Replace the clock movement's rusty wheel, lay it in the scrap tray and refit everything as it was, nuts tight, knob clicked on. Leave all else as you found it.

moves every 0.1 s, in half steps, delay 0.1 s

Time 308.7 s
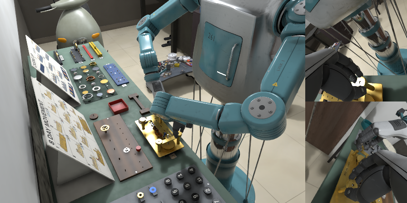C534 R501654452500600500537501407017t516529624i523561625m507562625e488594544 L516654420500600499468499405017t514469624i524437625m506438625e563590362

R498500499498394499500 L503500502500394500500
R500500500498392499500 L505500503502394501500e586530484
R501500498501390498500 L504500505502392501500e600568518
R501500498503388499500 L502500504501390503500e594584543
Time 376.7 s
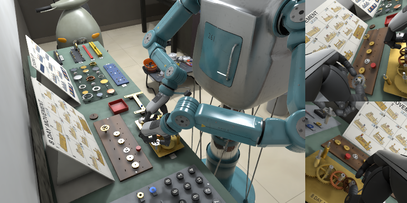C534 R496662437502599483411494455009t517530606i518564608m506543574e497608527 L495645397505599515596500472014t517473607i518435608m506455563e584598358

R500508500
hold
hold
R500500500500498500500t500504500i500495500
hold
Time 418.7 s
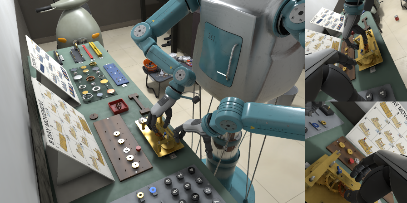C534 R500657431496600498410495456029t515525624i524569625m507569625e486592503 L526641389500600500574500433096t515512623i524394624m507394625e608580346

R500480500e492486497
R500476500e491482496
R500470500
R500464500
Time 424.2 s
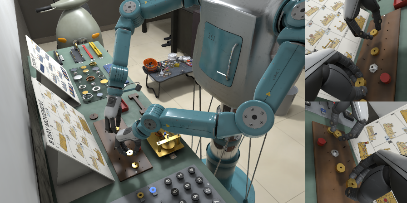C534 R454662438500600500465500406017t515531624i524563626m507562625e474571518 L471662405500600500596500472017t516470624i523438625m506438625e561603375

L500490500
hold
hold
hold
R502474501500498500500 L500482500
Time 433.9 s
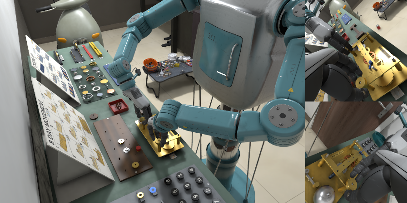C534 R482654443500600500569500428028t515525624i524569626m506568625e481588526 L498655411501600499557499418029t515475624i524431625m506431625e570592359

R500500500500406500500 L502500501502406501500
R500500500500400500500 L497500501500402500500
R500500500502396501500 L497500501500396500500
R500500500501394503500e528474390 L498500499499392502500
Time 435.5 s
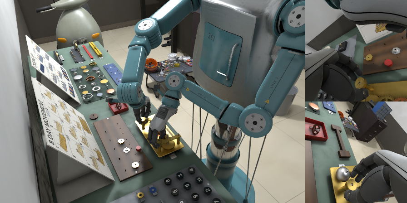C534 R482654443500600500539500592028t515525624i524569626m506568625e492580481 L498654411500600500553500585029t515475624i524431625m506431625e572619393

R500502500500504500500t500504500 L499502497500504500500
R500500500500504500500t500504500i500494500m500495500 L500502500500504500500t500496500i500504500m500505500
R500500500500504500500t500499500i500499500m501500500 L499500502500504500500t500501500i500504500m500504500
R500500500500510500500t500503499i500498499m500499499 L500500500500512500500i500504500
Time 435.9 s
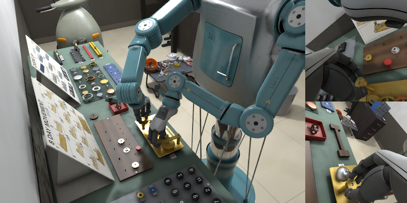C534 R482654443500600500542500591020t515528624i524563626m506563626e492581481 L498655411500600500555500583020t515471625i524436625m506437625e573619392

R500500500500546500500t501508498i499497498m500497498e497500505 L498500499500546500500t500496499i499500500m500501499
R500500500500584500500t501510497i499495498m499496498 L500500500500584500500t500491498i499502499m500503498
R500500500500604500500t501509498 L499500502500604500500t501487497i499503499m500504498e538462400
R500500500500608500500i499495499m500495498 L499500502501608498500i499504499m500505498
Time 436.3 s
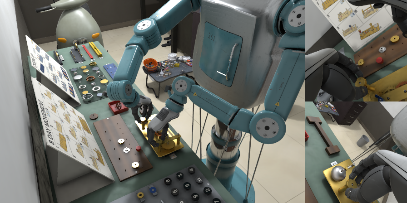C534 R482655443500600500575500566017t515530624i524562625m506563625e491581482 L498655411500600500584500554018t516470624i524437625m506438625e577617384

R500500500500608500500m500495499e461514585 L500498500501610498500i499504499
R500500500498608499500t501509498 L500498500503608499500t500489497
R500500500498604499500 L502500501503604499500m500506498
R500500500500600500500e479516604 L502500501503600499500
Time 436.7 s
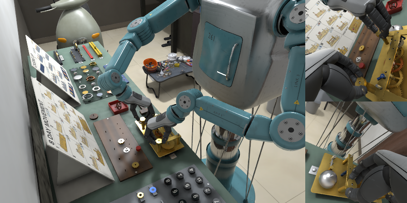C534 R482655443499600500600501494017t515530624i524562625m506563625e483585499 L498655411501600499598499478017t516469624i523437625m506438625e581605365

R500500500501596498500 L502500501503596499500
R500500500498592499500 L500500500503592499500e451446483
R500500500500590500500t501507498m500496498 L500500500500590500500
R497502501500590500500t501506499i500497499m500497499 L500498500500590500500
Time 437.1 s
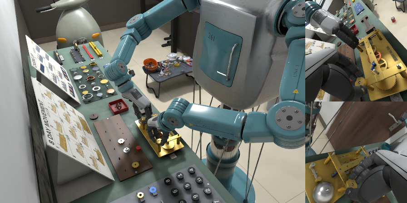C534 R482654443499600500573501431017t515530624i524562625m506563625e480587520 L498655411501600499561499421017t516469624i523437625m506438625e573592357

R499502502500590500500i499496499 L499498502503592499500
R499502502500588500500t501508498i499495499m500496499 L499500502503590499500
R500502500500586500500t501509497i499494498m500495498 L501498503500586500500
R500502500500586500500e528540529 L502498501500586500500
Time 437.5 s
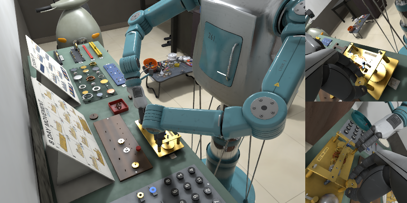C534 R482654443500600501517501401017t515530624i524562625m506563625e481587534 L498655411500600500501500400017t516469624i523437625m506438625e561590363

R500502500500592500500 L502500501500592500500t499492498m500505499
R500500500500600500500i499496499 L502500501500598500500m500505498e424474571
R500500500499606502500t502509498 L502500501499604502500t499491498
R498500499499608502500 L500500500499606502500t499489497
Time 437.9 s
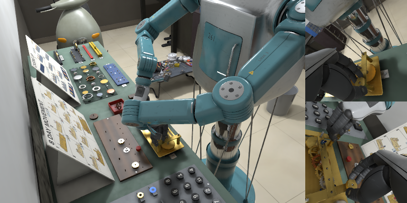C534 R482654443501600500451501413017t514530623i524561625m506563625e489598537 L498655411500600501437501422017t516470624i523437625m506438625e546586376

R498500499502610501500 L500498500497608501500
R500500500502610501500e553554417 L500500500497610501500
R500500500502610501500 L500500500498610499500
R500500500502596501500 L500498500500596500500
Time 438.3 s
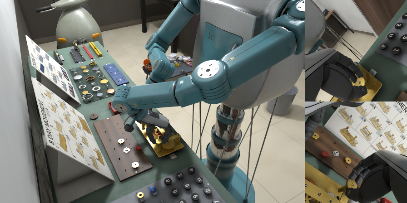C534 R482654443501600499404500473017t514530624i524561625m506562625e500611525 L498655411500600500401500490017t515470624i523437625m506438625e536583392

R502500501502558501500 L500498500500556500500
Rt502507498i499497499m500497499 Lt499490497i500504499
Rt502506499 Lt499493498i500502499m500503499
hold
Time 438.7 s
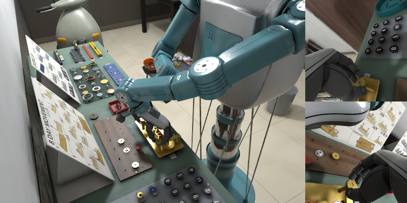C534 R482654443500600499400500509017t515530624i524561625m506562625e507616514 L498655411501600500403500524017t515470624i524437625m506438625e534582396

Rt501506499i499497499m500498499
Rt500503500i500499500m500499500 Lt500497499i500501500m500502499
R500500500501498498500t500500499i500501500m500501500 L500500500500498500500t501500500i500500501m500500499
R500500500501496498500t500499500 L500500500500496500500t500501500i500499500m500499500
R500500500500494500500t500498500i500502500m500502500 L500500500500494500500t500502500i500498500m500498500
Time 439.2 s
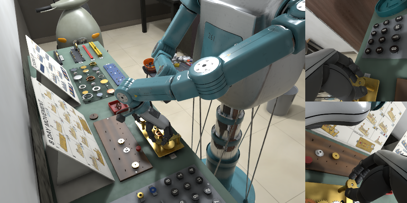C534 R482654443500600500400500508019t515529624i524562625m506563625e507615514 L498655411501600500403500523019t515470624i524437625m506437625e534582396

R500500500500464500500t500498500i500502500m500502500e477488533 L500500500500466500500t500502500i500497500m500498500
R500500500500424500500t500497500i500504500m500504500 L500500500499424502500t500504500i500496500m500496500
R499500502500400500500t500498500i500504500 L500500500499398502500
R500502500500392500500e445450586 L501500498500392500500m500497500e528510442
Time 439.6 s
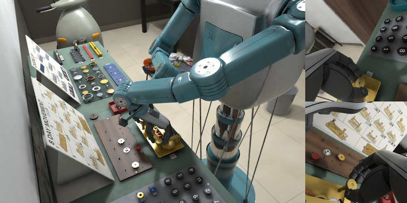C534 R482654443500600500402500480024t515526624i524565625m506566625e502613521 L498655411500600500400500496024t515473624i524434625m506435625e535583394

R501500498498390499500i500502500m500501500 L501500498501392498500m500498500
R502500501498390499500m500501500 L502500501500392500500m500496501
R502498501499394497500t500499500i500501500 L500500500500396500500m500498500
R500498500499400497500 L500500500502402501500e571518423
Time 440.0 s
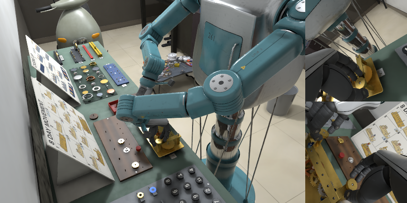C534 R482655443499600501445500416028t515525624i524568625m506568625e492602536 L498655411500600499433500426029t515475624i524432625m506432625e543586380

R498498499498406499500 L499502497502408501500
R497498501498414499500 L501500498500414500500
R497498501499418497500e466454464 L502500501500418500500
R497498498499418497500 L502500501502416501500
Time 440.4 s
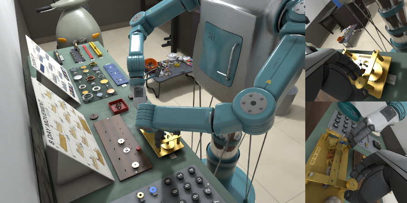C534 R482655443499600501510501401029t515525624i524569625m506569625e482588536 L498655411501600499495499400029t515475624i524432625m506431625e558589366

R497498498498414499500 L501502498502414501500
R502498497498408499500 L501500498500412500500
R504498498498408499500 L502500501500410500500
R503500499500408500500 L501500503502408501500
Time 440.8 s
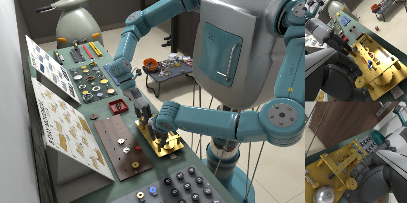C534 R482655443500600500567500425029t515525624i524569625m506569625e479586524 L498655410500600499554499416029t515475624i524432625m506431625e571591358

R500500500500406500500 L501500503502406501500e543548518
R500500500500402500500 L499500502500404500500
R500500500500398500500 L498500499500398500500
R498500499501394503500e533478394 L497500498500392500500
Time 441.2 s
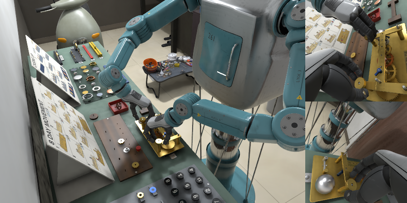C534 R482655443501600499599499485029t515525624i524569625m506569625e482585505 L498655411501600500595499468029t515475624i524432625m506431625e579599360

R500500500501392503500 L497500498499390502500
R499500502501392503500 L498500499497390501500
R499500502501392503500 L500500500498390499500e460546599
R497500501501392503500 L502502501498390499500
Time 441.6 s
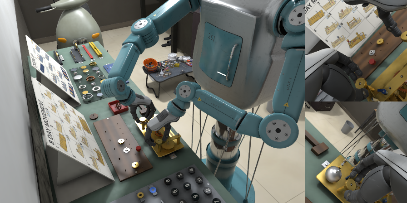C534 R482654443501600499581500558029t515525624i524569625m506569625e489581485 L498654411500600501590500544029t515475624i524432625m506431625e578613376

R498502499502422501500 L502502501497422498500
R500502500502464501500 L503502502497464498500
hold
hold
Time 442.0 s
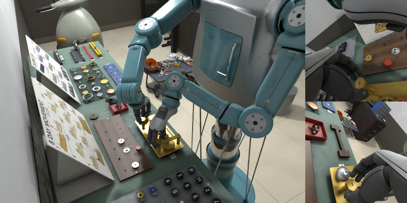C534 R482654443500600500539500592029t515525624i524569625m506569625e492580480 L498654411499600500553500585029t515475624i524432625m506431625e572618391

L500500500
Rt500504500i500496500m500496500 Lt500496500i500504500m500503500
R498500499500502500500t500505500i500495500m500495500 L500500500501502498500t500495500i500505500m500504500
R498500499500504500500i500495500 L499500502501504498500t500495500m500504500
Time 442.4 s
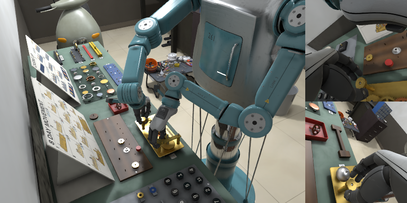C534 R482655443500600500539500592025t515526624i524567625m506567625e492580480 L498655411500600500553500585026t515474624i524434625m506432625e572618392

R500500500500504500500t500504500i500495500m500495500 L498500499500504500500t500495500i500505500m500504500
R500500500500504500500t500499500i500498500m500499500 L498500499500504500500t500501500m500504500
R500500500500504500500t501504499i499498499m500499499 L500500500500504500500t500499499i499500500m500499500
R500500500500518500500t501509497i499497498m500497498 L500502500500518500500t500494498i499501499m500500499
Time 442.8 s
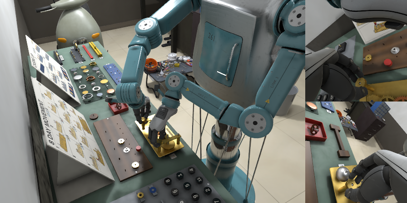C534 R482654443500600500541500591020t515528624i524563626m506563625e492580480 L498654411500600500555500583020t515472625i524438626m506437625e572618391

R500502500500556500500t502512497i499495498m500496498 L500502500500556500500t501490498i499503499m500502499e523486443
R500500500500590500500 L501500498500590500500t501488497i499505498m500504498
R500500500500604500500m500496499 L501500498500606500500i499506498m500504499
R500500500500608500500i499495499e463512571 L498500499500608500500t499489497e531444402
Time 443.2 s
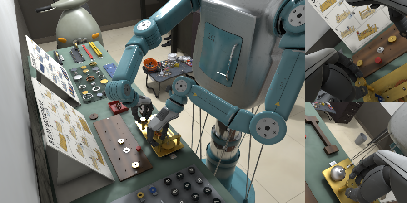C534 R482655443500600500578500563017t515530624i524563625m507563624e491582482 L498655411501600500586500550018t517470624i523437625m506437624e576615381

R500500500500608500500 L498498499502608501500
R500500500500606500500 L499500497503608499500
R500500500498604499500e471516609 L501500498503606499500
R500500500498600499500 L498500499503600499500
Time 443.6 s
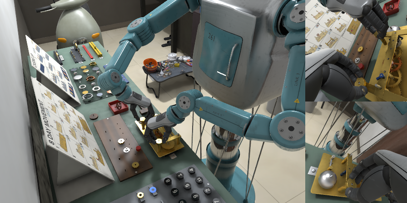C534 R482655443499600500600501490017t515530624i524563625m507562625e483585500 L498655411501600499597499474018t516470624i523438625m506437624e580603363

R500500500500594500500 L498500499502594501500
R500500500500588500500 L497500498502588501500
R500502500498588499500 L497500498500588500500
R500502500498590499500e497496574 L497498498500590500500
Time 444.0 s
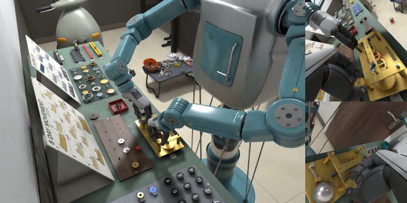C534 R482654443499600501571501430017t515530624i524563625m507562625e481587521 L498655411500600499560499420018t516470624i523438625m506437624e573590357

R500502500500590500500 L497498501503590499500
R500502500500586500500e511508551 L497498501503588499500
R500502500498584499500 L497498501500586500500
R500502500498586499500 L497500501500588500500
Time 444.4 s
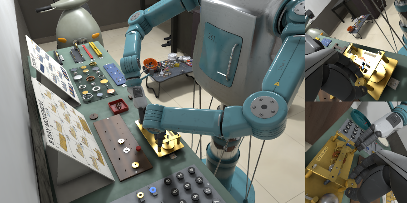C534 R482655443499600501516501401017t515530624i524563625m507562625e481587534 L498655411500600500500500400018t516470624i523437625m506437625e561589363

R501502498500594500500 L497500501500594500500
R499502497500600500500 L499498502500600500500
R498500499500606500500 L498498503500606500500e422468584
R498500499500610500500 L498498503498608499500
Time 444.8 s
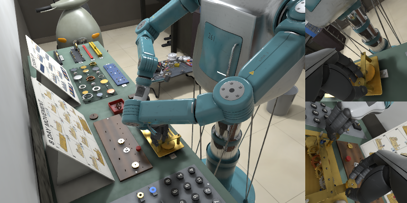C534 R482655443500600500450500413017t514530624i524563625m507562625e489598537 L498655411500600501436500423018t516470624i523437625m506437625e546587376

R498502499502610501500 L499498502498610499500t498490498i500505499
R498500499502610501500 L499498502500610500500
R498500499502610501500e553542406 L499498502500610500500
R500500500502594501500 L501500503498594499500
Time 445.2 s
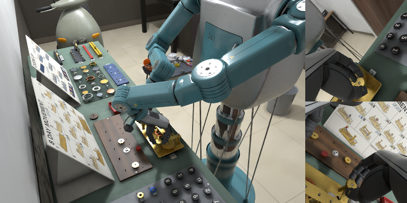C534 R482654443501600499403501475017t514530624i524562625m507562625e500612525 L498655411500600501400500491018t515470625i524437625m506437625e535582392

R500500500502554501500 L501500503498554499500
hold
hold
R500500500503498499500t502509498i500497499m500498499 Lt499491498i499504499
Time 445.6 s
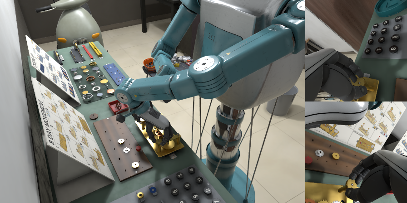C534 R482654443500600499400500508017t514530624i524562625m507562625e506615514 L498655411500600500403500524018t515470625i524438625m506437625e534581395

Rt501504499i500499499m500499499 L502500501500498500500t500496499i500502499m500501499
R500500500502496501500t500499500i500501500m500501500 L502500501500496500500t500501500i500499500m500499500
R500500500500488500500t500499500m500501500 L502500501500488500500t500501500
R498500499500454500500t500498500i500502500m500502500 L500498500500452500500t500502500i500498500m500498500
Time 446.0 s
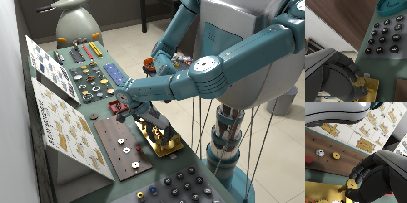C534 R482654443500600500400500506020t514529624i524563625m507563625e506615514 L498655411500600500402500522020t515471625i525437625m506436625e534581395

R498502499500416500500t500498500i500502500m500503500e455472576 L500500500500414500500t500502500i500497500m500497500
R499502502500396500500t500497500i500504500m500504500 L500502500500396500500t500504500i500496500m500495500
R501502503501390498500t500497500i500503500 L498500499500392500500m500498500
R502500501501390498500m500501500e446438570 L500500500500392500500i500498500m500498501e544514423
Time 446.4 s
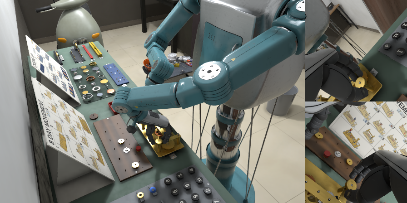C534 R482655443500600500415500448026t514526624i524566625m507566625e499610527 L498655411500600500408500461026t515474625i525433625m507434624e536583391

R503498499499390497500t500499500i500501500m500501500 L502500501500394500500m500498501
R502500501499396497500i500501500m500501500 L501500498500398500500
R500500500499402497500t501500500 L501500498502402501500i499499500m500499500
R500500500499408497500 L500500500502408501500t500500499e571512433
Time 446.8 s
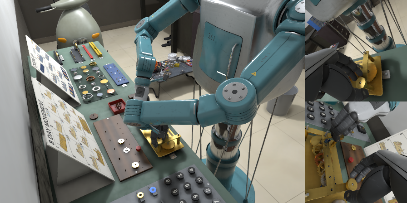C534 R482655443499600501475501403029t514524624i524568625m507568625e488597537 L498655411500600499460499408029t515476625i525432625m506432625e547587374

R497498501498416499500e461442473 L500500500502416501500
R497498501498420499500 L500500500500420500500
R496498499499416497500 L503502499500416500500
R499498497499410497500 L501502498500412500500
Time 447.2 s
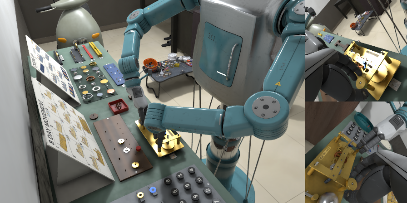C534 R482655443499600501536501407029t515524624i524568625m507568625e480586533 L498655411500600499521499402030t515476624i524431625m506431625e561589362

R502498497498410499500 L503502499502412501500
R503500499498410499500 L502500501502412501500e549518485
R502500501500410500500 L502498504503412499500
R500500500500408500500 L501498503500408500500
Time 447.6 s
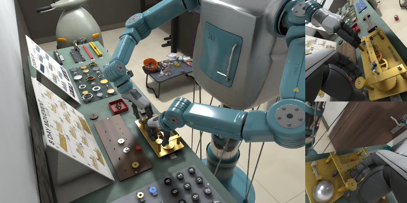C534 R482655443500600500585500448029t515524624i524568625m507568625e480586519 L498655411501600500576499435030t515476624i524431625m506431625e573590356

R500500500500404500500e517482395 L497500501500402500500
R500500500500398500500 L496500499499396502500
R498500499501394503500 L497500498499392502500
R500500500501392503500 L498500499499390502500
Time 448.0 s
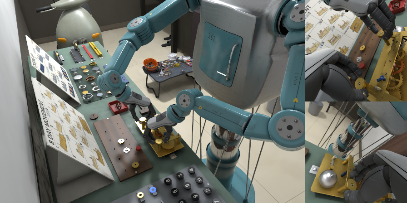C534 R482655443501600499599499517029t515524624i524568625m507568625e483583498 L498655411501600500600499500030t515476624i524431625m506431625e579602363

R500500500501390503500 L498500499498390499500
R497500501501390503500 L500500500498390499500e459546598
R497502501501396503500 L500502500498394499500
R500502500502430501500 L502502501498430499500
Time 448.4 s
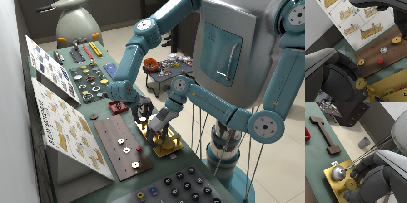C534 R482654443501600499557500582029t515524624i524568625m507568625e491581482 L498654411499600501570499572030t515476624i524431625m506431625e574614381

R500500500 L503502502497472498500
hold
hold
R500502500500500500500
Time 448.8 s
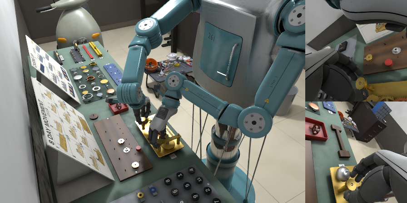C534 R482654443500600500539500592029t515524624i524568625m507568625e492580480 L498655411500600500553500585030t515476624i524431625m506431625e571617390

hold
R500500500
Rt500505500i500496500m500496500 Lt500496500i500505500m500505500
R500500500500502500500 L498500499500502500500
R500500500500504500500i500496500m500496500 L498500499500504500500i500505500m500505500
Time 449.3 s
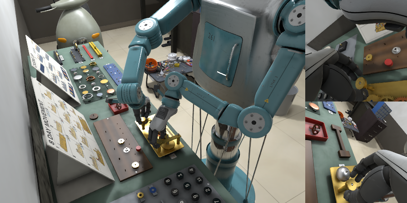C534 R482655443500600500539500592027t515525624i524568625m507568625e492580480 L498655411500600500553500585028t515475624i524432625m506432625e570617390

R500500500500504500500t500504500i500496500m500496500 L500500500500504500500t500497500i500505500m500505500
R500500500500504500500t500504500i500496500m500496500 L500500500500504500500
R500500500500504500500t500501500i500501500m499500500 L500500500500504500500t500501500i500501500m500501500
R500500500500524500500t500505499i499499500m500498499 L500500500500524500500t500497499i500501499m500502499
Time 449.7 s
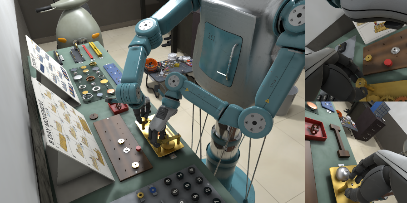C534 R482654443500600500541500591019t515529625i524563625m507564625e492580480 L498655411500600500555500583019t515472624i524438626m507437626e571616389

R500502500499564502500t501509497i499497499m500496498 L499500502500564500500t500492498i499503499m500504498e526482438
R500502500499594502500t501511497i499495499m500495498 L500500500501594498500t501489497i499505498m500505497
R500502500500606500500e470510550 L501500498501606498500
R500500500501608498500t502511497i499494498m499494498 L501500498502608501500t500490498m499505498
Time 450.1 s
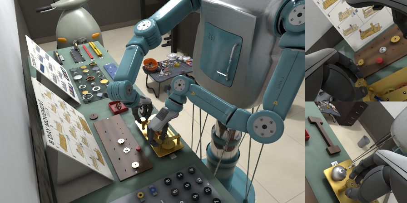C534 R482655443499600500574501568017t515531624i524563625m507563625e490582483 L498655411501600500583500555018t516471624i523439625m507438625e575613378

R500500500500608500500 L500500500502610501500t499490498e518432415
R500500500500606500500 L500500500503608499500
R499500502498602499500 L501500498501604498500
R500500500498598499500e482514607 L501500498503598499500
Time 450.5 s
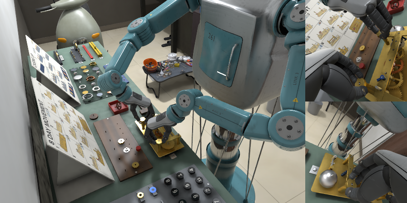C534 R482655443499600500600501496016t515531624i524562625m506562624e483585501 L498655411501600499598499480017t516470624i523439625m506438625e579600361

R500500500500594500500 L499500497503592499500
R500500500500588500500 L498500496502588501500
R500502500498588499500 L498500496500588500500
R500502500500590500500e499494572 L497500498500588500500
